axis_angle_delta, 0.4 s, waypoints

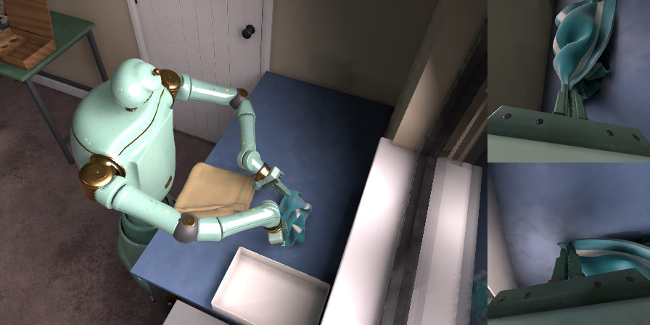R 643 -73 17, 24 9 -97, -36 93 0, 4. L 619 110 71, 81 -12 -57, -56 7 -82, 5. Base. Camera 734 -777 1338, -20 60 -77, 95 32 0

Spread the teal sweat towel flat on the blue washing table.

right position: -0.1 0.1 -0.4; rotation: 0.24 0.95 0.17 0.2; gripper: 0.0
left position: 0.0 0.1 -0.1; rotation: -0.03 0.99 0.12 0.4; gripper: 0.4
base: 0.0 0.0 0.0
